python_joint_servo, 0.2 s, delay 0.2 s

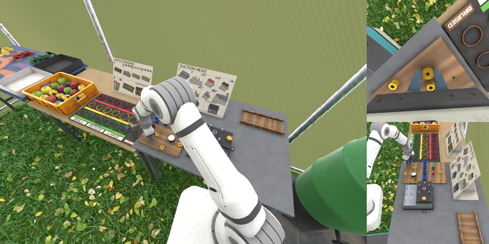R joints -57 49 89 0 42 99, 383 506 40, 0 0 -100, 66 75 0, 28. Torso joints 530. Base. Camera -3 173 737, 62 19 -77, 29 -96 0
arm.servo_j([-1.002, 0.852, 1.562, 0.001, 0.729, 1.728])
arm.gripper.move(0.028)
torso.move(0.530)
base.move(0.000, 0.000, 0.000)

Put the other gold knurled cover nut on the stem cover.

arm.servo_j([-0.948, 0.754, 1.652, -0.004, 0.738, 1.459])
arm.gripper.move(0.000)
